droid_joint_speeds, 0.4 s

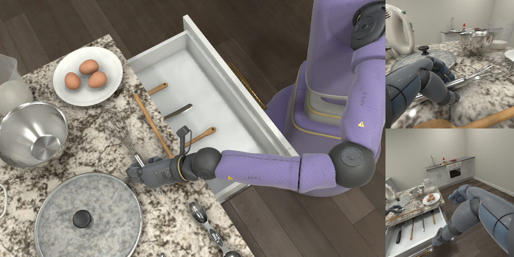R joints 90 28 -35 113 -105 88 -93, 480 -54 469, -8 76 -64, 100 9 -2, 83, tips 17 -11 104, 26 92 107, 7 92 107. L joints 41 87 -44 86 67 -22 72, 568 603 165, 52 -35 -78, -67 -73 -13, 29, tips 17 -17 106, 26 -62 107, 7 -62 107. Torso joints 278. Camera 329 895 1084, 14 -41 -90, -97 -24 -4

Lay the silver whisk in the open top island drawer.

[0.00, 0.00, 0.00, 0.00, 0.00, 0.00, 0.00, 0.00, 0.000, 0.000, 0.000, 0.000, 0.000, 0.000, 0.000, 0.000, 0.000, 0.00, 0.00, 0.00, 0.00, -0.01, 0.00, 0.01, 0.82, 0.000, -0.014, 0.000, 0.000, 0.015, 0.000, 0.000, 0.015, 0.000, 0.000]
